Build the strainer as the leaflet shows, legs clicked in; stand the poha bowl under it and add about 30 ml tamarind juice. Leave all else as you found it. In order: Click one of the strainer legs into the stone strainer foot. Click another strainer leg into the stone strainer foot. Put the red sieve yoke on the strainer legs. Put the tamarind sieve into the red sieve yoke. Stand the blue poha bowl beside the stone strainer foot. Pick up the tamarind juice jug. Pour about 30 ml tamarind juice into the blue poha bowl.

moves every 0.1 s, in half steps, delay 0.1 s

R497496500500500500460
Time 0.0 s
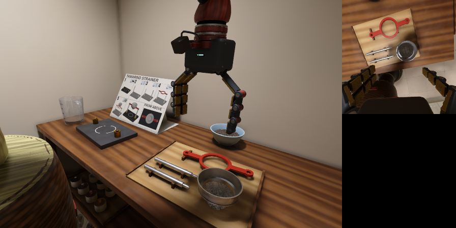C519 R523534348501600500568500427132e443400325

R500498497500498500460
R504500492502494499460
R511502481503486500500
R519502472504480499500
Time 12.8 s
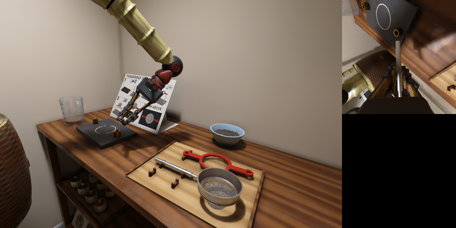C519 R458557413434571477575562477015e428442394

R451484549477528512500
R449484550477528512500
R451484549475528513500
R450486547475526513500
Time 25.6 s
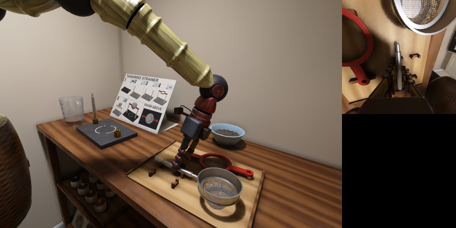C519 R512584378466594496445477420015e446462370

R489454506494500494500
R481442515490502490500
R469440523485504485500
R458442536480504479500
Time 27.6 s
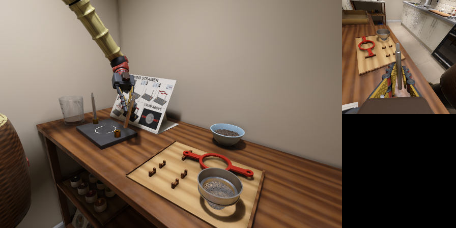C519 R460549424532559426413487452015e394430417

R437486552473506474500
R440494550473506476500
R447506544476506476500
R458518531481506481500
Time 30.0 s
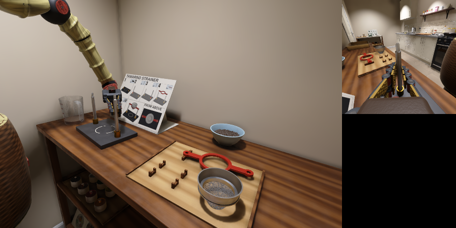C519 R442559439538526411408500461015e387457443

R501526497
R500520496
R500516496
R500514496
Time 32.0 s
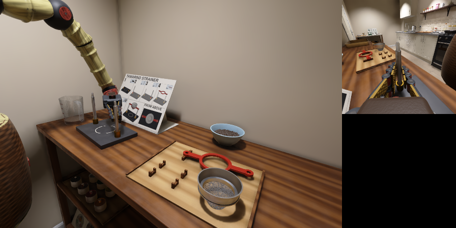C519 R442566439538527412408501461015e387461444

R499492498497500499540
R497490506498500501540
R493492513498500501540
R491484525498500501540
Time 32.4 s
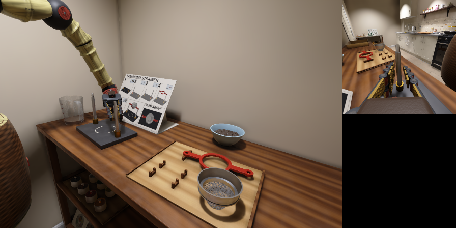C519 R441564440538527411408501461030e387461445

R488472533500500500540
R489450535500500500540
R496428527500500500540
R513414511500500500540
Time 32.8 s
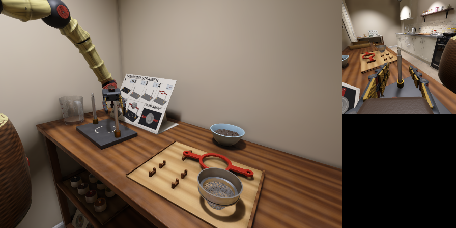C519 R439556448538526411408500461066e384460446

R531406495500500500540
R551410480500500500540
R565418468501500502540
R573432459504498503535
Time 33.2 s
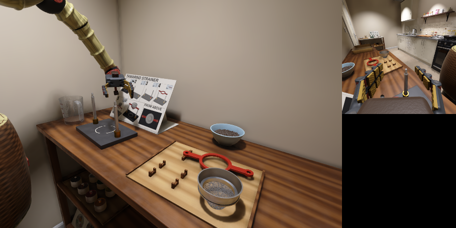C519 R447538446538527412408500460101e385448440

R582440454507496505500
R588452449510494510500
R592464447516490514500
R594474446521486518500
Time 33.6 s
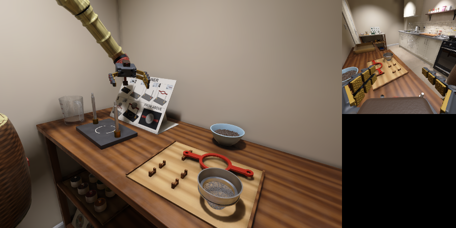C519 R465527436539535415410497458132e391437429

R594480443525486521500
R596488442526486523500
R596496442526484523500
R594504443527484522500
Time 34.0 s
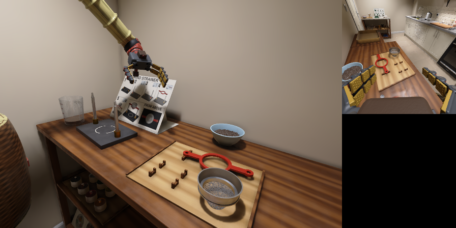C519 R486523425539554426415491448132e396427415

R594508443527484522500
R593514441528484523500
R592520442528484523500
R591526445527486522500
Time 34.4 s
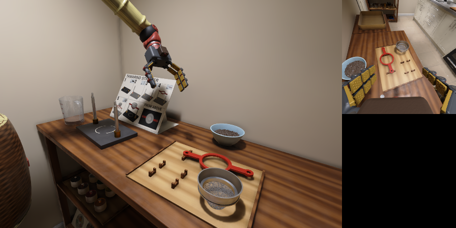C519 R506526412535574442423487437132e404423402

R587534447526486520500
R586542448529484521500
R582548450529484521500
R576556451527486522500
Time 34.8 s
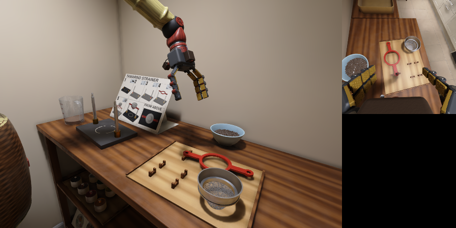C519 R525534401526588461433488427132e417427391

R570566456526486520500
R562578463526486520500
R553586467527486522500
R541594474526486520500
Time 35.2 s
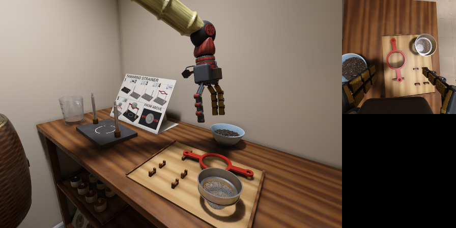C519 R540549391514597481442492419132e433441382

R528596481525486518500
R512586489521490514500
R504570495515494510500
R500544500509496504500
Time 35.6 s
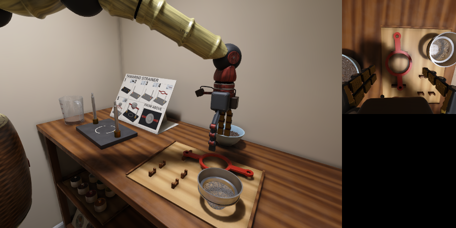C519 R546568387501600497450498413132e446461375

R497524499
R497506499502500499500
hold
hold
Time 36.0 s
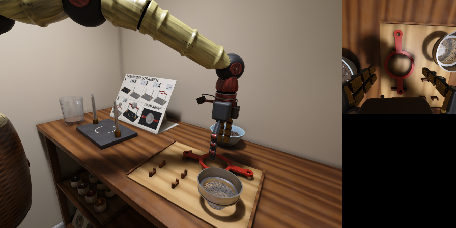C519 R547573387500600500451500413132e448468373

hold
hold
R494496501
R492494502
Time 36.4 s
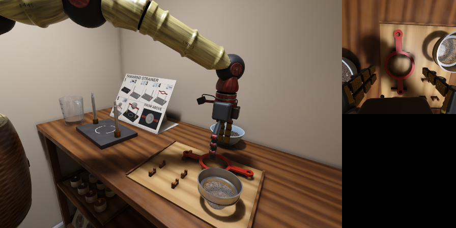C519 R547574387500600500451500413132e449468373

R492494502
hold
R496496500
hold
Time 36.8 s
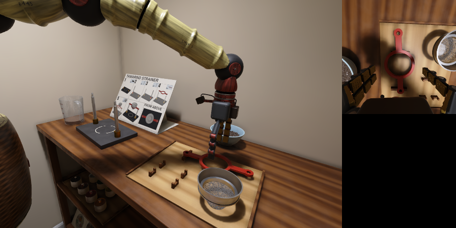C519 R546573388500600500451500413132e448467373

hold
R496504500
R495516498
R496532497
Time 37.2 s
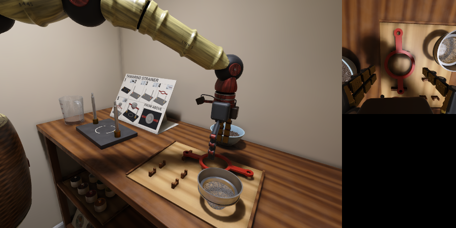C519 R546575388500600500451500413132e448467374

R495540496499500498500
R495538496
R495530498
R496520500
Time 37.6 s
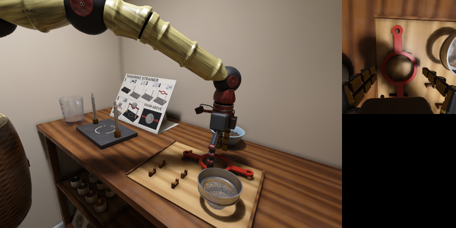C519 R546583387500600499451500413132e449472374

R496510500
hold
hold
hold
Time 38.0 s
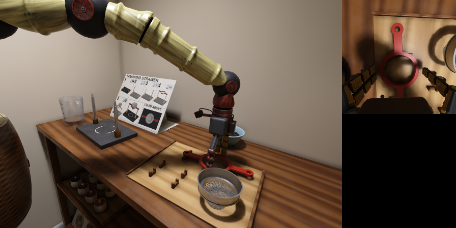C519 R546586387500600499451500413132e450474374

hold
R497496499500500500460
R497496499500500500460
R496496500500500500460
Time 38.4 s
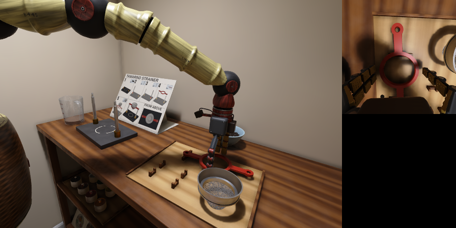C519 R546586387500600499451500413132e450474374

hold
hold
R497496499501500497460
R497496499501500497460
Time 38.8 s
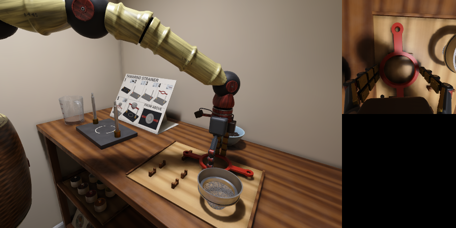C519 R546586387500600499451500413115e450474374

R496496497500500500490
R496494497500500500490
R496488500500500500490
R494476501
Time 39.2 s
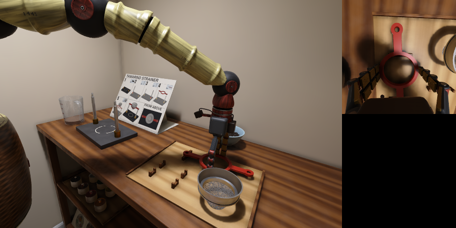C519 R546586387501600500451500413113e450474374

R488456504
R480440509
R465426519500502500500
R448424525500504500500
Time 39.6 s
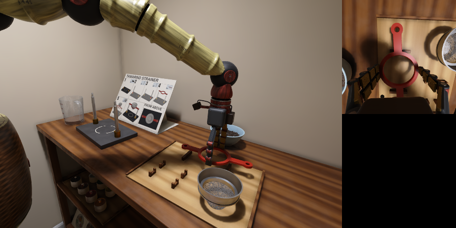C519 R544577389501600500451500413113e448467374

R434428533500504500500
R424434540499504503500
R417440544499504503500
R415446545499504503500
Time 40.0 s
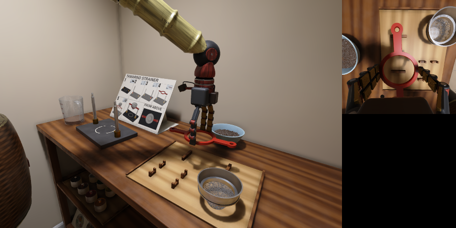C519 R529563397502600499448500414113e438448377

R413450544499506503500
R413452544
R412454547502504504500
R410456548502504504500
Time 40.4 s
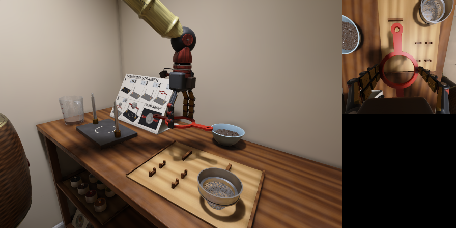C519 R511553406501600499446500416113e425432381

R410460548499504503500
R410462548499504503500
R410462548501504502500
R408462549501504502500
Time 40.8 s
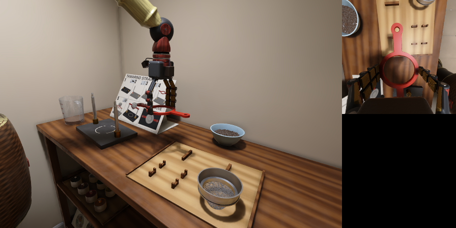C519 R493545417501600499443500418113e411421384

R407464547499506503500
R408466549
R408468549501504502500
R406470550501504502500
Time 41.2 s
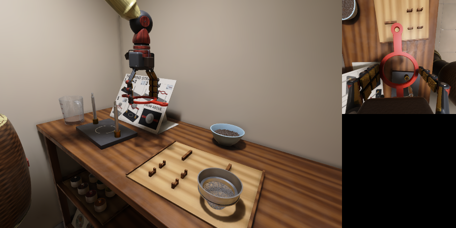C519 R473539427501600499440500420113e397412386

R406472550501504502500
R406474550499504503500
R406478550499504503500
R405480551501504502500
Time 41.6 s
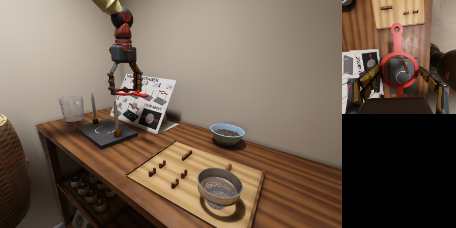C519 R454534438501600499438500422113e384406387

R405486551501504502500
R408490549501504502500
R413506546501504502500
R425518542501504502500
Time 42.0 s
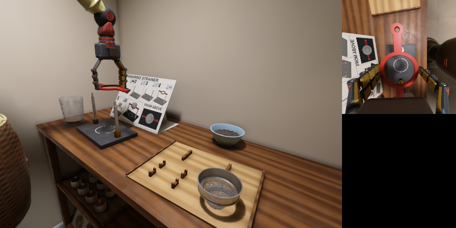C519 R434532449501600499435500424113e374403388

R442530531
R461532521502502504500
R480528509
R494518501
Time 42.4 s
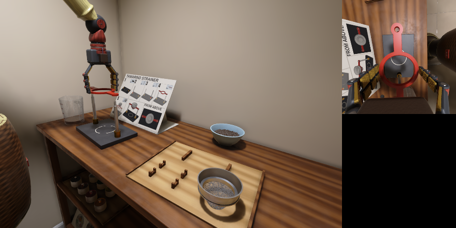C519 R423539456500600499434499425113e371404392

hold
hold
hold
hold
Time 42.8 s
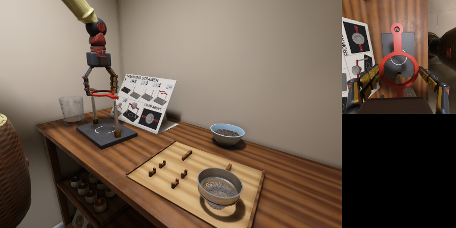C519 R422540456500600500434500425113e372405393

hold
R503498494
R503498494
hold
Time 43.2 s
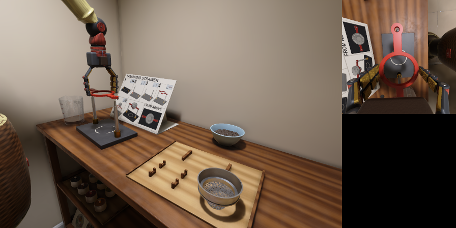C519 R423541455500600500434499425113e372405393

hold
hold
R501500497499502498500
R502504499
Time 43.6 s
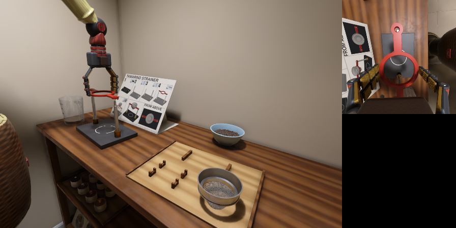C519 R423541455500600500433500425113e372405393

R502512499500502500500
R501516497500502500500
R501520497
R501520497
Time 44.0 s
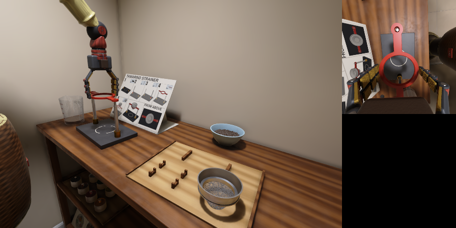C519 R423544455500600499432499427113e373406394

R501518497
R501514497
R502510499
hold
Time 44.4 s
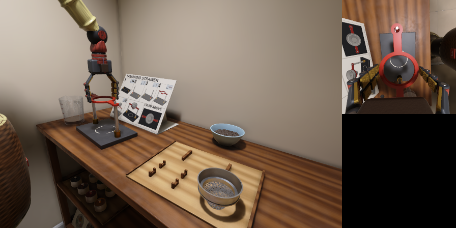C519 R423549455500600499432499426113e375408396

R501500497
hold
hold
R501496497
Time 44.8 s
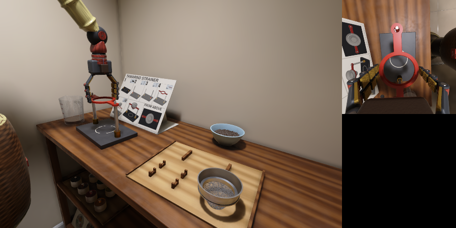C519 R423549455500600499432499426113e375408397

hold
hold
hold
hold
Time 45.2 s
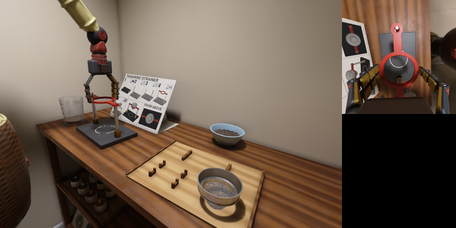C519 R423549455500600499432499426113e375408397

hold
hold
hold
R501496497500500500519
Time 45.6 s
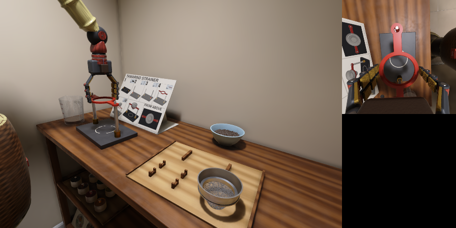C519 R423549455500600499432499426113e375408397

hold
hold
hold
hold
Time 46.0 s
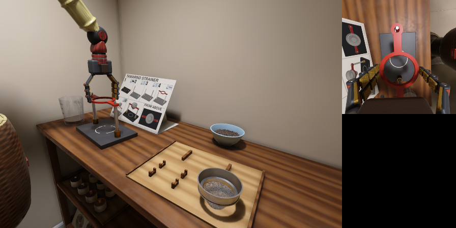C519 R423548455500600499432499426116e375408397

R498498496
hold
hold
R500496496
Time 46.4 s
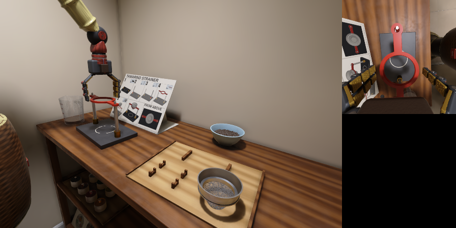C519 R423549455500600499432499426132e375408397

R501490497
R504482495
R513470486
R526462473
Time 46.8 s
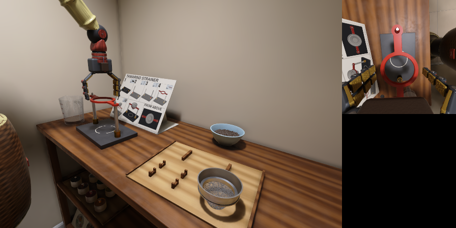C519 R424546455500600499432499426132e374407396

R545462456500502500500
R562468442
R574480431500502500500
R578492425
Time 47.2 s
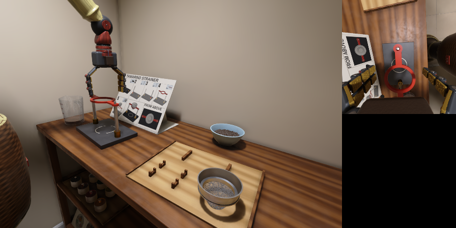C519 R434539445500600499432500427132e375405390

R579500422
R580502424500502500500
R580502424
R580504424499502498500
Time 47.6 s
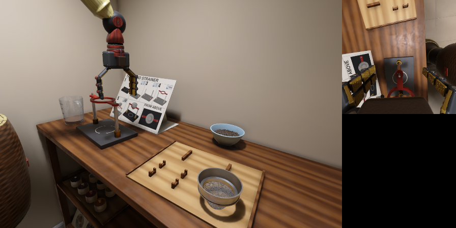C519 R451540429499600500431500428132e382405384

R577506423
R578506425
R578506425
R580506424499502498500
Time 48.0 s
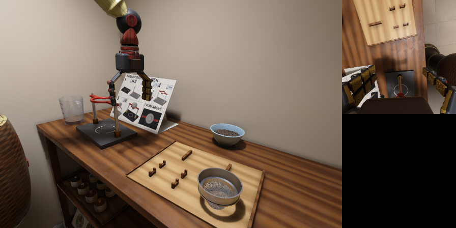C519 R468541413499600500430499428132e391408380

R580508424
R578510425498502496500
R576512426
R576510426499502498500
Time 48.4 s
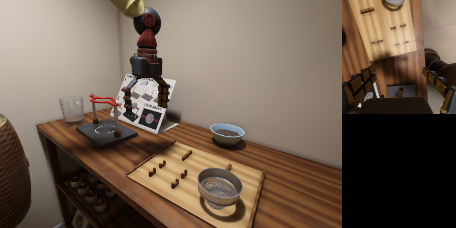C519 R486544396499600500429500429132e402413375

R577512427499502498500
R579512426
R576514426
R576514426499502498500
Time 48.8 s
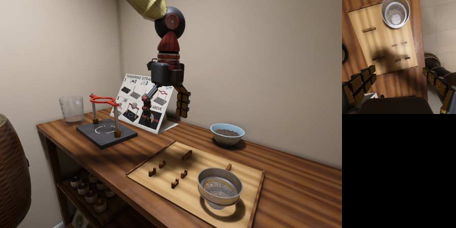C519 R503547380499600500429499430132e414420369

R574516427
R574518427
R577518427498502496500
R573522429
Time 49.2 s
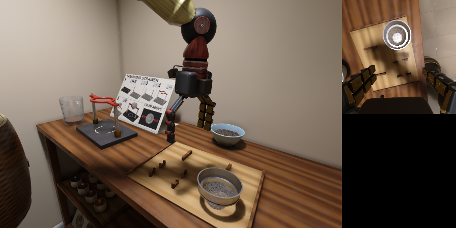C519 R520551364499600500428499430132e426430362

R571528433
R563536439
R546538455501502497500
R531534470
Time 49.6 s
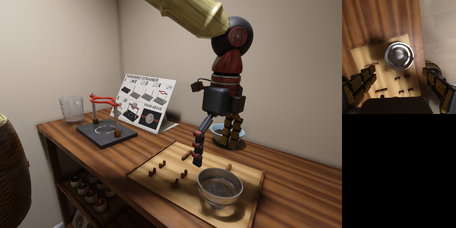C519 R535558350499600500428499431132e438445355

R515524485
R503514496
R497504499
hold
